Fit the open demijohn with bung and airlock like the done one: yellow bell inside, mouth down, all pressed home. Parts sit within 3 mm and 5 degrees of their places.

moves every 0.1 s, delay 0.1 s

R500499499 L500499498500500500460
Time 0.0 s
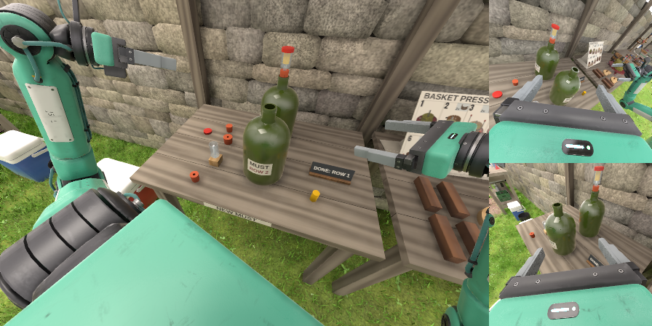C546 R569562327448538576579487560110e614623244 L459536361586533539548477415110e384605326

L500503502499498501460
L501510508497494501465
L501518513496489502500
L501525517494485503500
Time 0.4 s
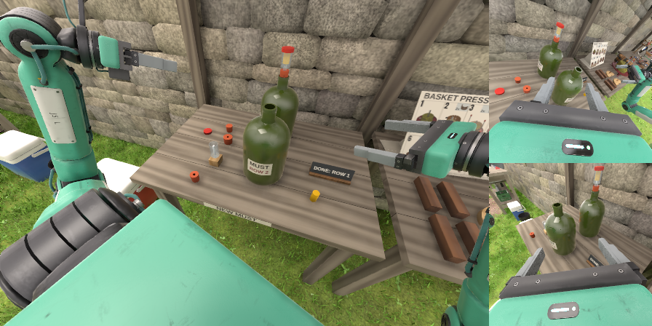C546 R569562327448539576579487560110e614623244 L459541365581536545555475420062e384607325

L500528520493484504500
L500529519493484504500
L500530518493483504500
L500531516493483504500
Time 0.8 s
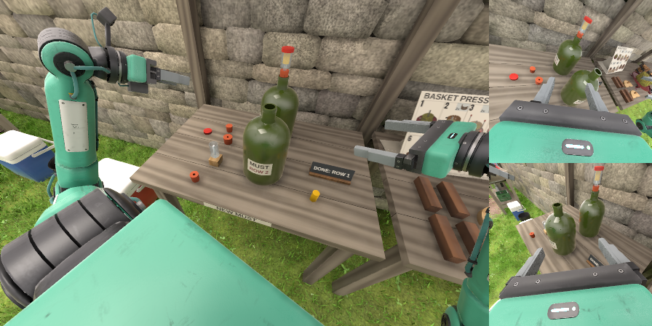C546 R569562327448539576579487560110e614623244 L460554374566546559574471439062e382609320

L499532515493483504500
L499532513493483504500
L499533511493483504500
L499533509493484504500
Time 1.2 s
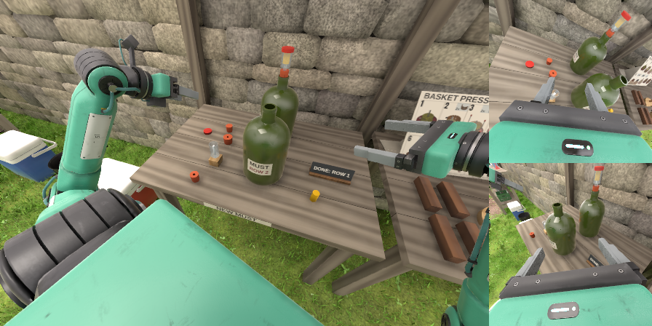C546 R569562327448539576579487560110e614623244 L459568380547556568588471463062e380609317

L498534506493484504500
L498534504493483503500
L498534502492483503500e493489500
L498534499492484504500e493485503
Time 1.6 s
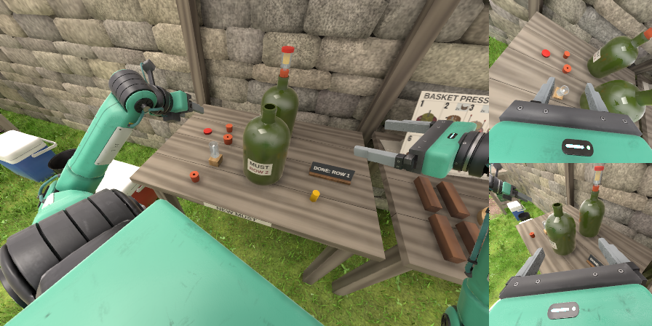C546 R569562327448539576579487560110e614623244 L458584383527566570596473490062e378607316

L497534496493484504500
L497534493493483504500
L496534490493483504500
L496532488493484504500e493475510
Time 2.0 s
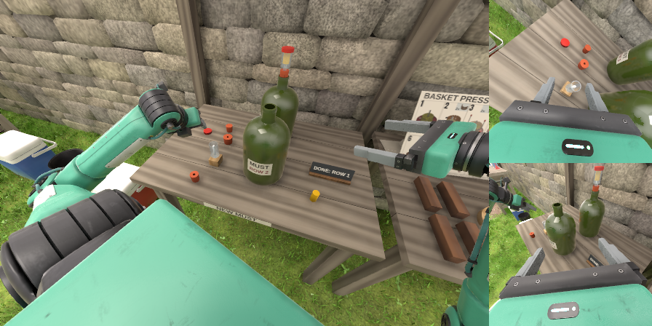C546 R569562327448539576579487560110e614623244 L457599381505574567596479517062e376602318

L497531485492484503500e488458514
L497530482492484503500e490446519
L497530480492484504500e497448523
L496529478492484504500
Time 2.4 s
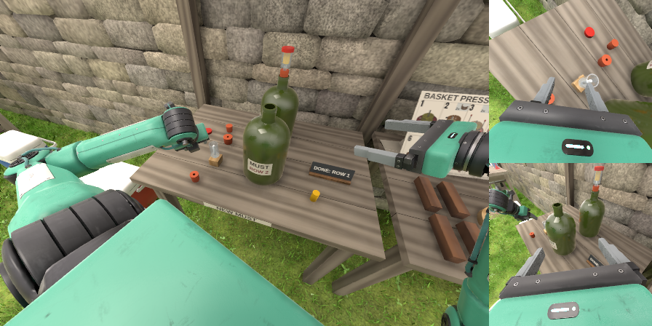C546 R569562327448539576579487560110e615622244 L455613374485581557590487541062e373583325

L494527476493483503500
L493526474493483503500e513510512
R500499498 L495522476493486503500e512515509
L496517481494489502500e509511506
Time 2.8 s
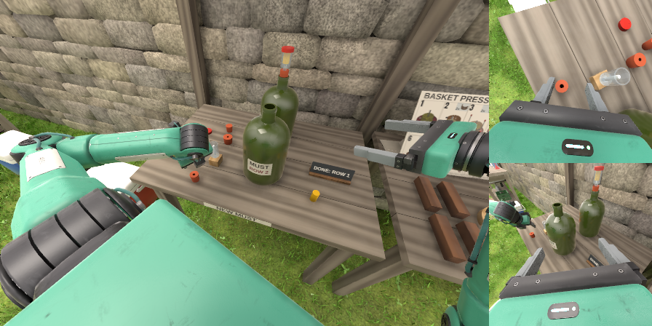C547 R569562327448539576579487560110e614622244 L452624364469585543578497562062e377582331

L498511487496493501500e506507504
hold
hold
L500499499500500500500
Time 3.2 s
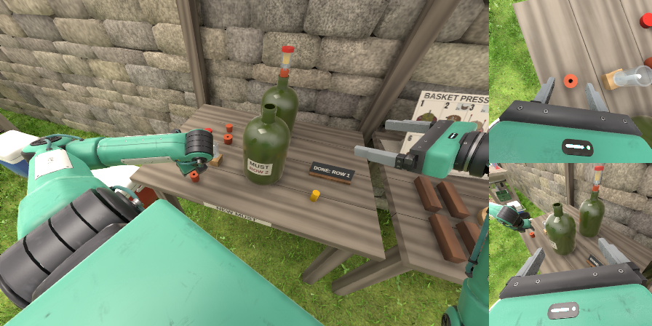C546 R569562327448539576579487560110e614622244 L452627361466586538574500567062e378583332

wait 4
L500498499
L500498498
L500498498
hold
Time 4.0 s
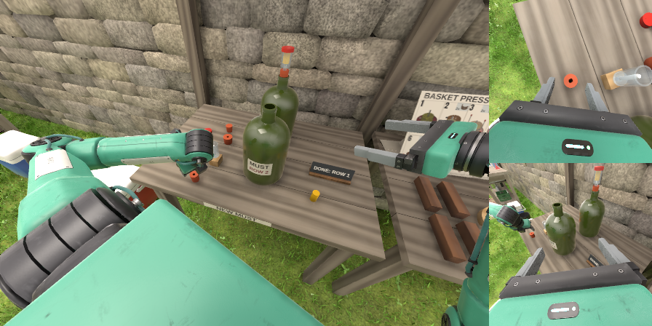C546 R569562327448539576579487560110e614622244 L452627361466586538574500567062e378583332

hold
L498504502e499493501
L496511505e497487501
L494519507e497491499
L495524506e499500498
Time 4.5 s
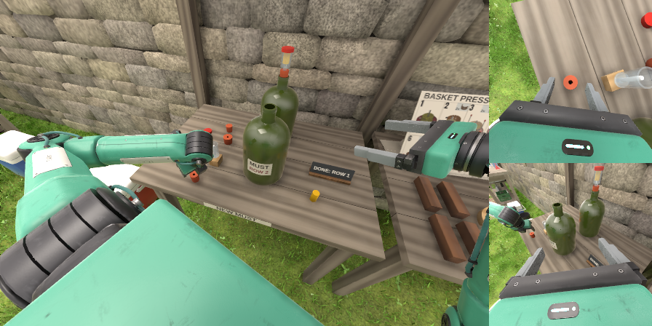C546 R569562327448539576579487560110e614623244 L451631363466586538574500567062e377580332

L497522503
L499515500
L500507499
hold
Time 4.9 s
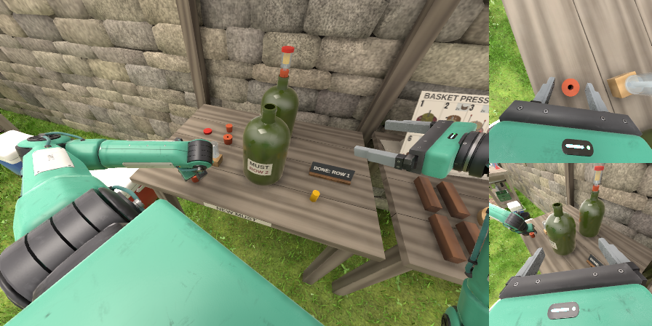C547 R569562327448539576579487560110e614623244 L449639364465586538574500567062e377581331

hold
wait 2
L500499499500500500460
L500499499500500500460
L500499499500500500460
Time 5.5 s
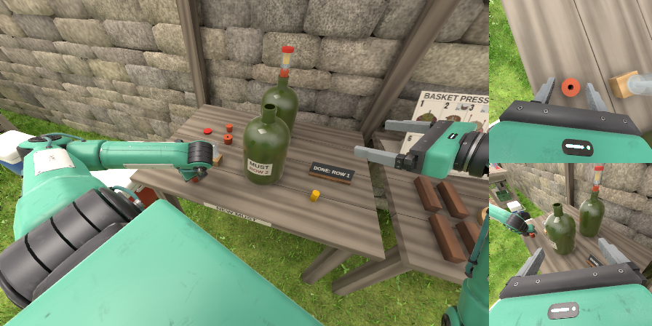C546 R569562327448539576579487560110e614623244 L449640364466586538574500567048e377581331

L500499499500500500463
hold
hold
L500494499501501500500
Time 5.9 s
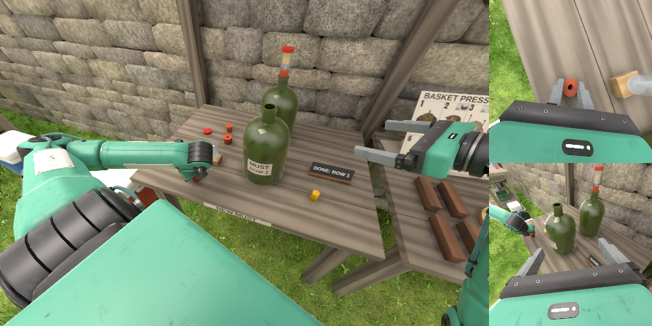C546 R569562327448539576579487560110e614623244 L449640364466586538574500567027e377581331

L501487499501503500500
L506476501500507500500
L513466503500512500500
L521460503500516500500
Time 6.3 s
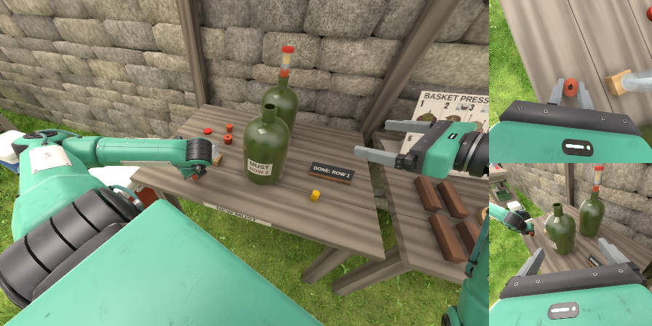C546 R569562327448539576579487560110e615623244 L451633365469586540579500561027e377577332

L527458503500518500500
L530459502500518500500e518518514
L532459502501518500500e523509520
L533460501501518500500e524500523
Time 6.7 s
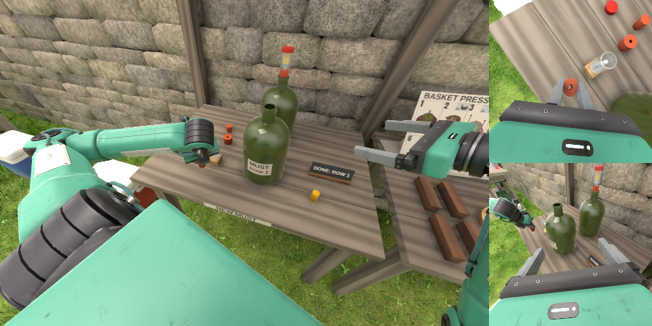C546 R569562327448539576579487560110e614623244 L463615366480586547592500539027e383582338

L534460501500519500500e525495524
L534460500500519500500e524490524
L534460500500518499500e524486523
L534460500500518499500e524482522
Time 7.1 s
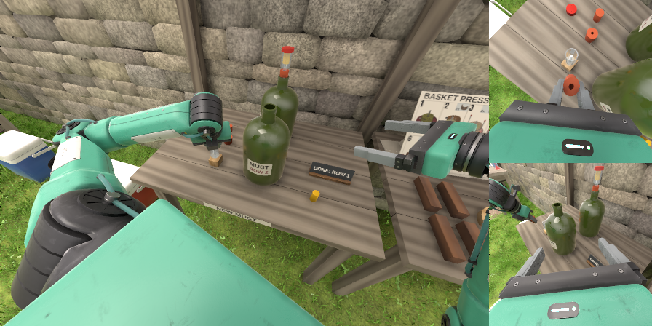C547 R569563327448539576579487560110e614623244 L477599367494586551599500512026e394578348

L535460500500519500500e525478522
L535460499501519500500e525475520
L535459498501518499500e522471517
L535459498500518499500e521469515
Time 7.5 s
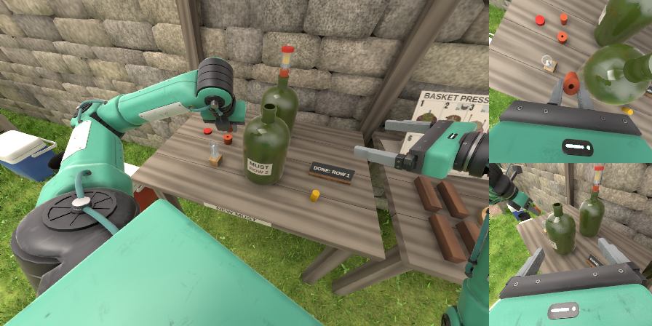C547 R569562327448539576579487560110e614622244 L492582367508586551599501484026e404567356

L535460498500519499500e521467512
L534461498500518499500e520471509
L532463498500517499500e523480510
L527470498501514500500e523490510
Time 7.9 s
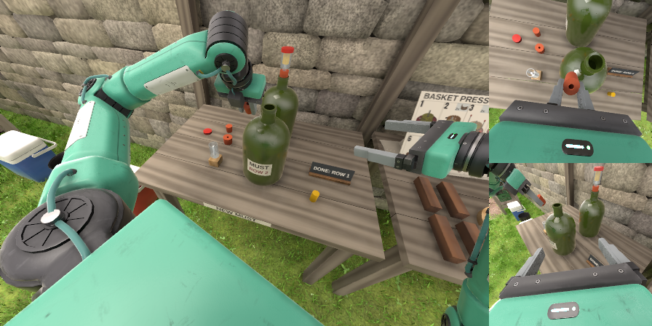C546 R569562327448539576579487560110e614623244 L507566367521586546591500458026e414555361

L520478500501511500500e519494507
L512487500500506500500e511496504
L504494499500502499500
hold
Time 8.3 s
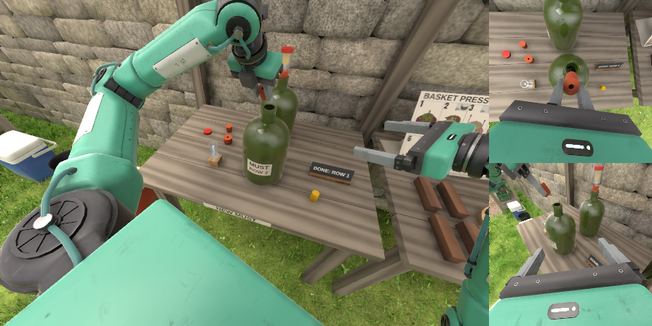C547 R569563327448539576579487560110e614623244 L514558367527586543585500447026e419553363

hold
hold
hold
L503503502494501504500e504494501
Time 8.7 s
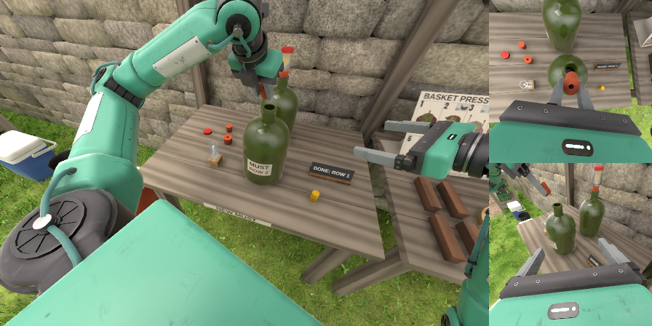C547 R569563327448539576579487560110e614623244 L514558367528586543584500446026e419553363

L505507505488501508500e508488502
L505508506486500509500e512485502
L505508506485500510500e512483502
L505508506485500510500e514482502
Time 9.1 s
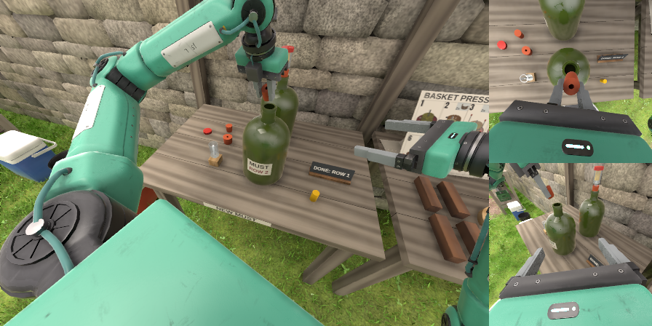C547 R569562327448539576579487560110e614622244 L516561370516596525584500446026e423546364

L505508506485500510500e514480501
L505508506486500509500e515483501
L504506505487500508500e515486501
L503503502492500505500
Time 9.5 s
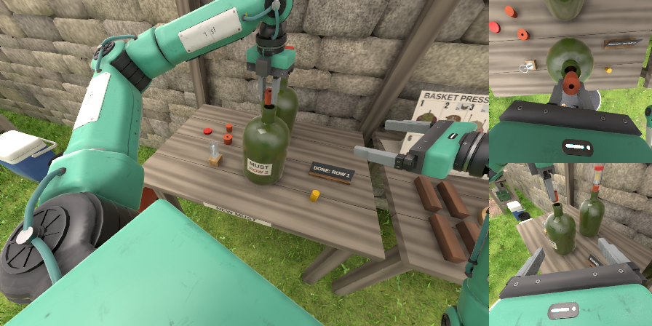C547 R569562327448539576579487560110e614622244 L518565373502600503584500446028e429539364

L501500500
hold
hold
hold
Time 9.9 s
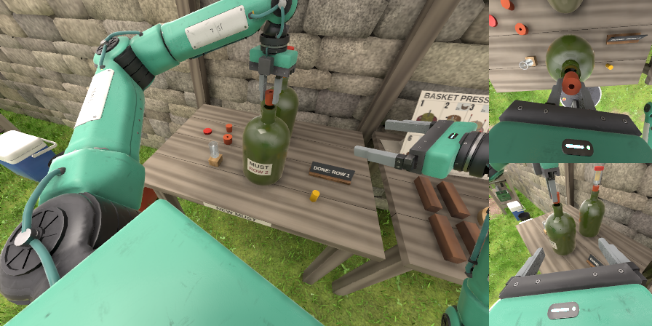C547 R569562327448539576579487560110e614622244 L518565373501600501584500446031e430538364

hold
L500504500
L499508501
L499511500
L500510499
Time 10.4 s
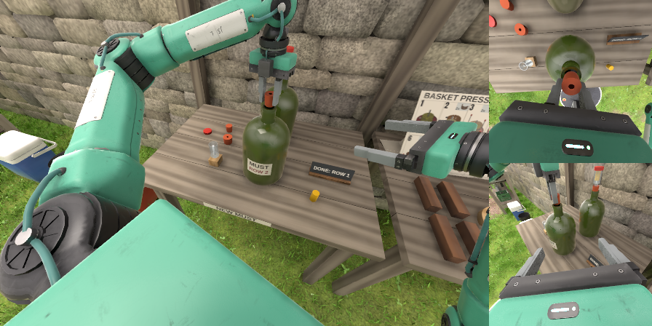C547 R569562327448539576579487560110e614622244 L518568374501600501584500446032e429540364

L500506499
hold
hold
hold
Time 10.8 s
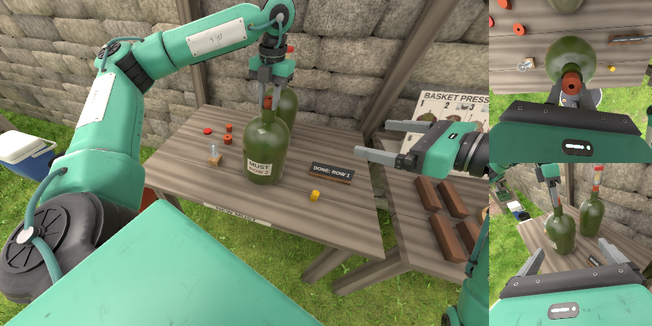C547 R569562327448539576579487560110e614622244 L518571374501600501584500446032e428541364

L500499498500500500515
hold
hold
hold
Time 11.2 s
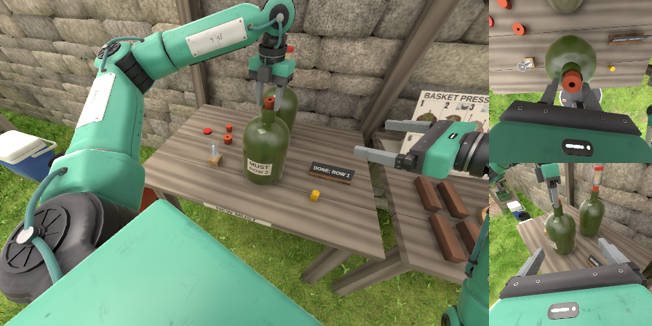C547 R569562327448539576579487560110e614622244 L518571374501600501584500446047e428541364

L501498500504500498500
L502497502510500494500
L502496502514500491500
L502496502515500491500
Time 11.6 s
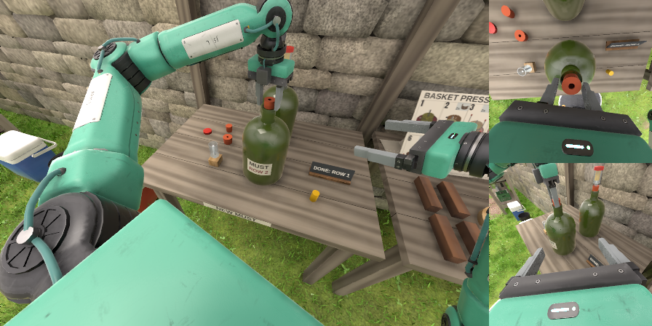C547 R569562327448539576579487560110e614622244 L519570375508599513584500446047e425541363

L502496502515500491500
L503496503515500490500
L502496503515500490500
L502495502514500491500
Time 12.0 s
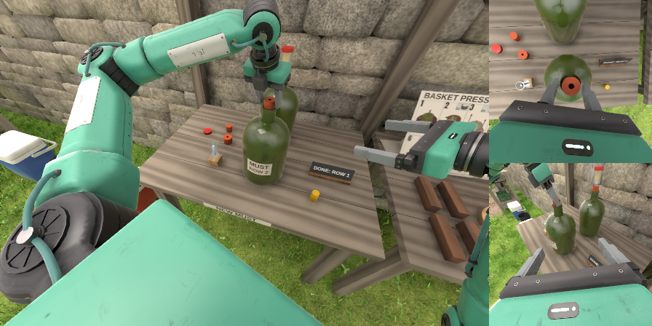C547 R569562327448539576579487560110e614622244 L520569377522591534584500446047e418543361

L501495501511500493500
hold
hold
L501499498500500500500
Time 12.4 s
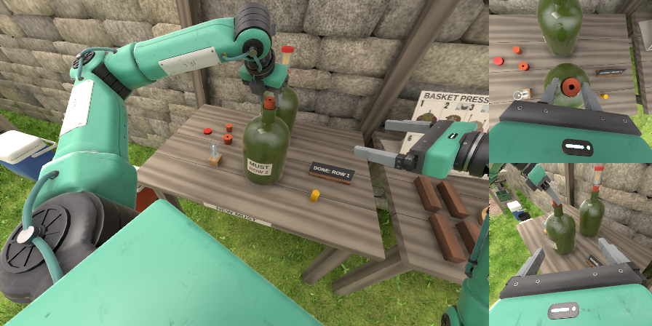C547 R569562327448539576579487560110e614622244 L520568377528586543584500446047e415544361

hold
hold
hold
L500499499500500500460
L500499499500500500460
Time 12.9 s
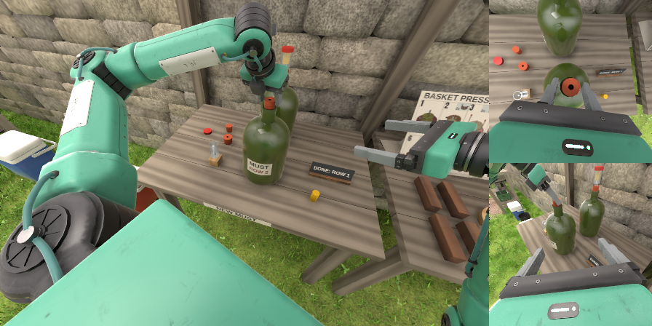C547 R569562327448539576579487560110e614622244 L520568377528586543584500446044e415544361

L500499499500500500460
L500499499501500500490
L501502499501500500490
L502509500500500500490e499500500
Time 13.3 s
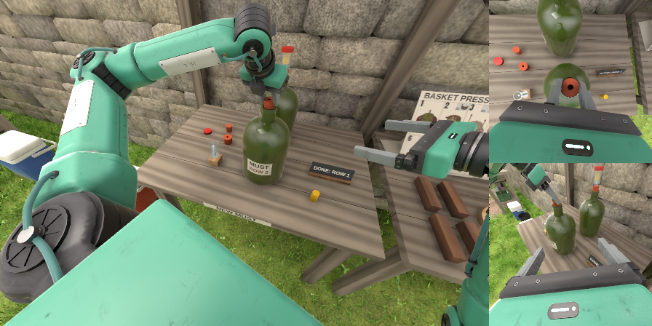C546 R569562327448539576579487560110e614622244 L520568377528586544584500446033e415544361

L502515501e500502500
L503521502
L503523503
hold
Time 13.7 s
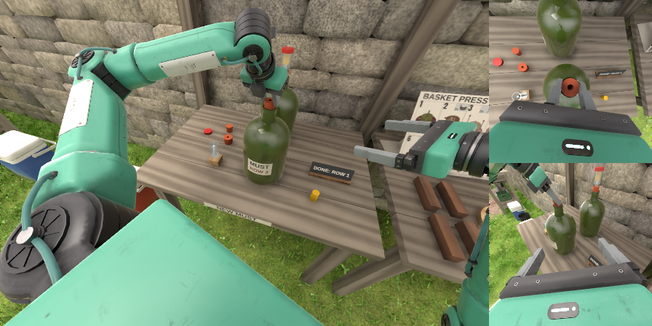C546 R569562328448538576579487560110e615623245 L521569379529584545584500446033e415544362

L502521503
hold
hold
L501513501
L500508500
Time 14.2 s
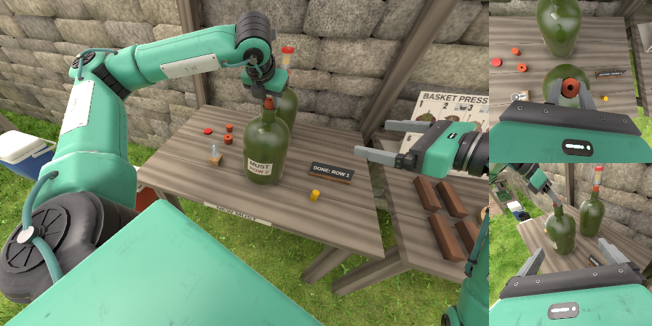C546 R569562328448538576579487560110e615623245 L521570379529584545584500446033e415544362

L500503499
L499498498
hold
L500497498
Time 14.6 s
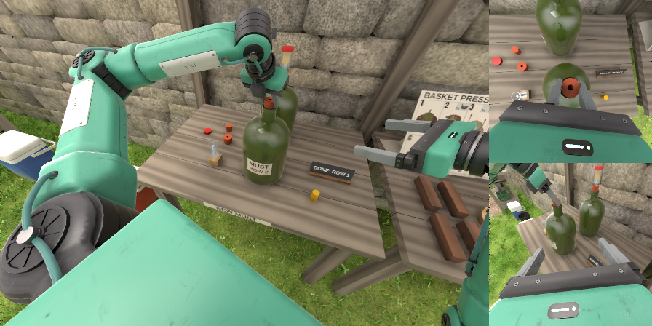C547 R569562327448539576579488560110e614622244 L520569377528586543584500446033e415543360

hold
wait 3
L499496498
L499495497
hold
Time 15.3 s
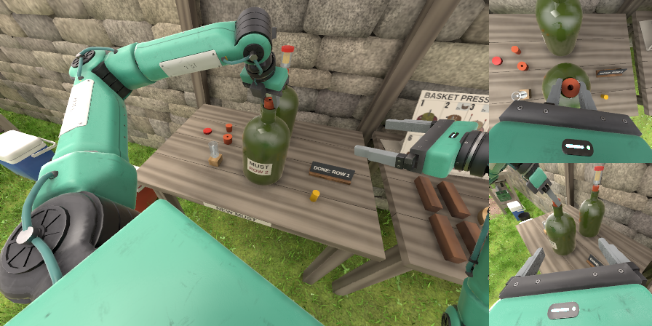C547 R569562327448539576579487560110e614622244 L520569377528586543584500446033e415543360

hold
L499495497500500500532
hold
hold
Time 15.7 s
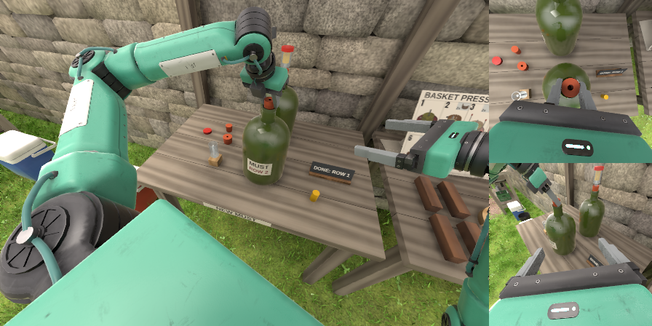C547 R569562327448539576579487560110e614622244 L520569377528586543584500446052e415543360

hold
hold
L498498494
L493495487
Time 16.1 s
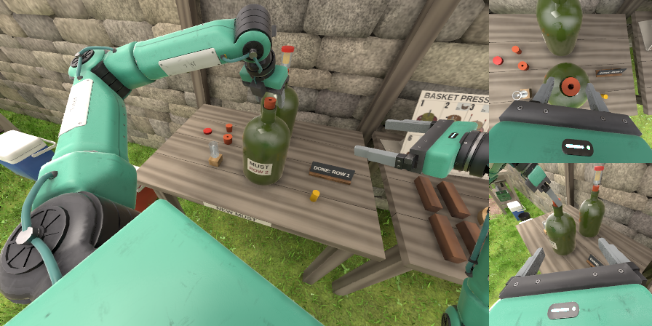C547 R569562327448539576579487560110e614622244 L520568377528586543584500446065e415543360

L487495484500499500500
L483499483500497500500
L474507484500495500500
L466514486500493500500
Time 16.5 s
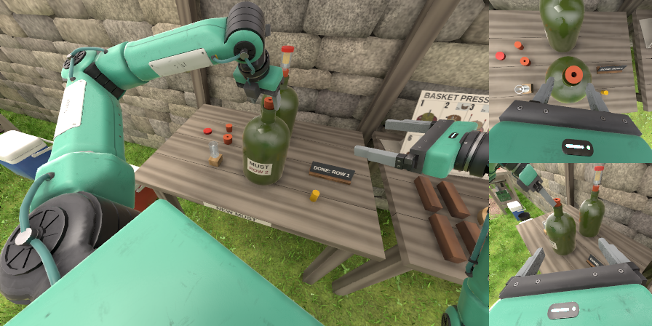C547 R569562327448539576579487560110e614622244 L514568370527586544586500448065e408544358

L459521491500492500500
L458527496500491501500
L459530502500491501500
L461532507500491501500
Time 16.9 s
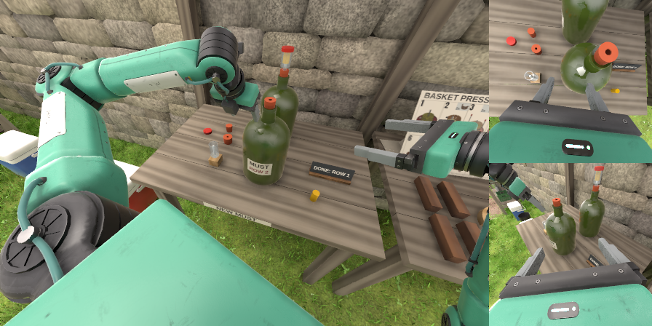C547 R569562327448539576579487560110e614622244 L499576368522586547591500458065e397549352

L462533511500491500500
L464533514500491500500
L466534517500491500500
L469534519500491501500
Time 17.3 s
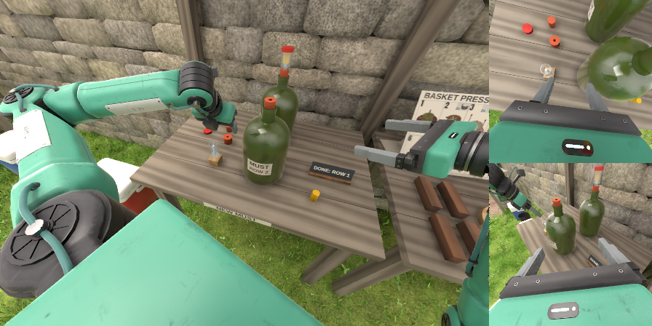C546 R569562327448539576579487560110e615622244 L483591372516586549595500470065e382556340

L473532520501492501500
L477529519501493500500
L483522514500494500500
L490514509500496500500
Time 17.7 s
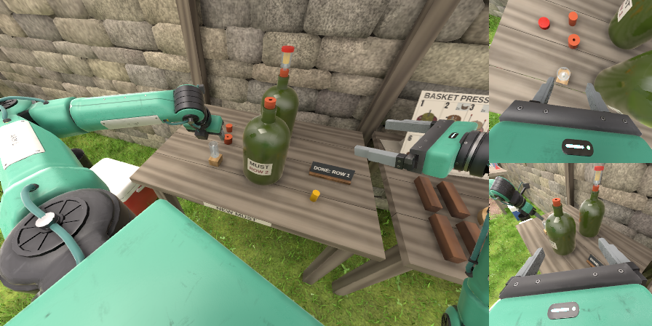C547 R569562327448539576579487560110e615622244 L470607382509586551599500483065e374559332

L496506504
L499501501
hold
hold
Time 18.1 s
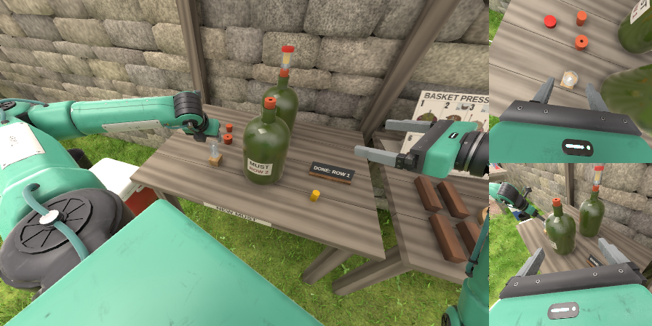C547 R569562327448539576579487560110e615622244 L468610384508586551599500485065e374559331

hold
hold
hold
L501499499
L501500499
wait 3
L501503503
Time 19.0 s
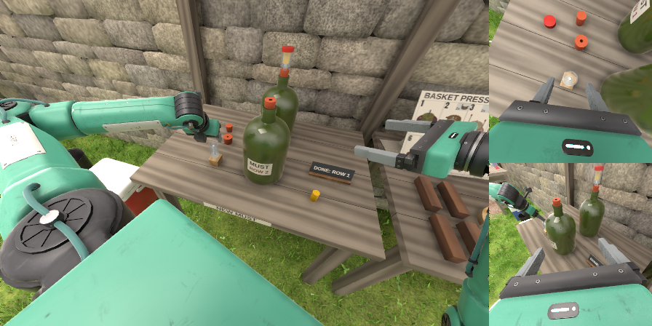C547 R569562327448539576579487560110e615622244 L468610384508586551599500485065e374559332

L502509508
L502518511
L502525511
L502527507
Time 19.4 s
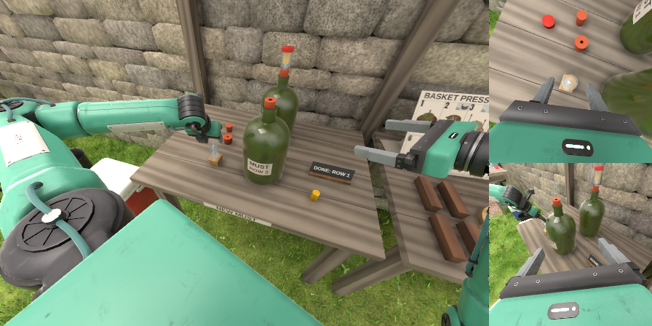C547 R569562327448539576579487560110e614622244 L469616388508586551599500485065e376560334

L501524502
L500520499
L500515498
L500507499
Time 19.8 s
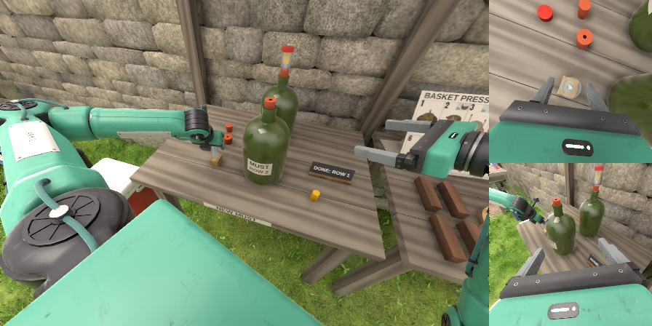C547 R569562327448539576579487560110e615622244 L469626390508586551599500485065e378561335

hold
hold
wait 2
R500499499500500500460 L500499499500500500460
R500499499500500500460 L500499499500500500460
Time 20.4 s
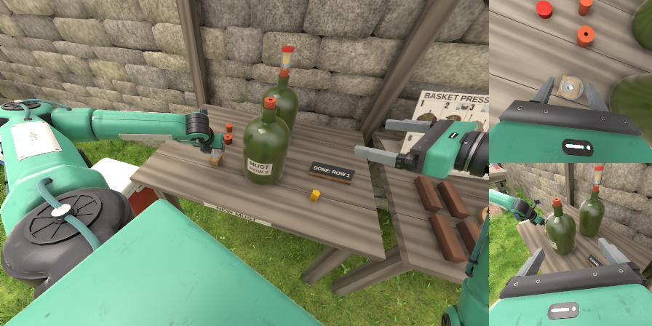C547 R569562327448539576579487560109e615622244 L469628390508586551599500485063e378561336

R500499498500500500460 L500499499500500500460
R500499498500500500476 L501498498500500500490
L501498498500500500490
L500499499500500500490
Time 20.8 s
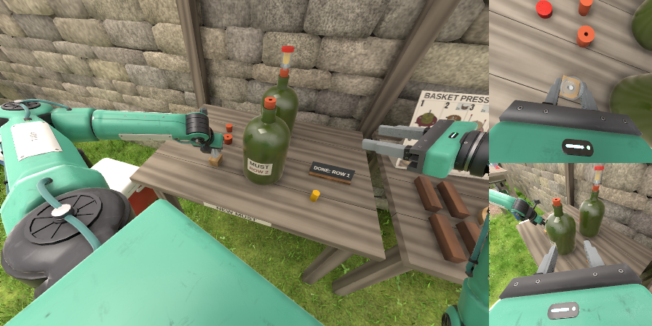C547 R569562327448539576579488560054e615622244 L469628389508586551599500485036e378561336

R500504499499502500500 L500494499
R499512501497504500500 L500486499
R498523502494508500500 L501479498
R497533504491512499500 L503475497501501500500
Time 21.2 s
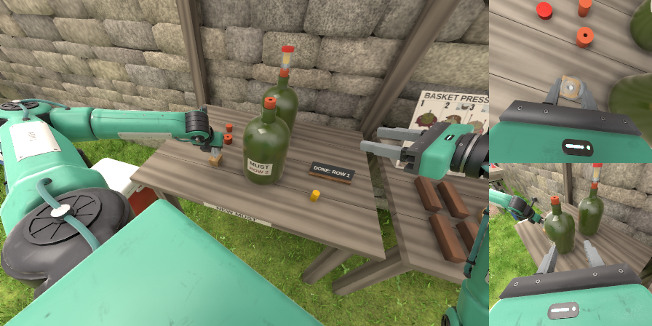C547 R569566328451541577581489557054e614624242 L469624389508586550599500485036e377561335

R496539505489514499500e491512494 L507470494501502500500
R496541505488514499500e488512495 L512462490500504500500
R496542504488514499500e488511496 L517456486500506500500
R497541504488514499500e489511497 L520453485500507500500
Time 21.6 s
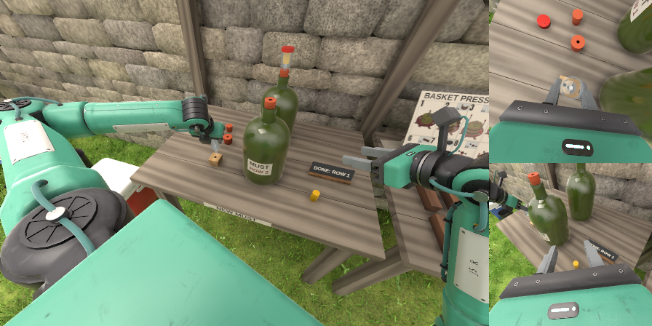C547 R567583331468555577591496541054e610630240 L473611387510586550598500481036e378559336

R497541504488514499500e488510499 L522451484500507500500e513491513
R497541504488515499500e491507500 L523451485500507500500e516488516
R497541504488515499500e502500499 L524451485500507500500e519487518
R497541504489514499500e512491500 L525452485500506500500
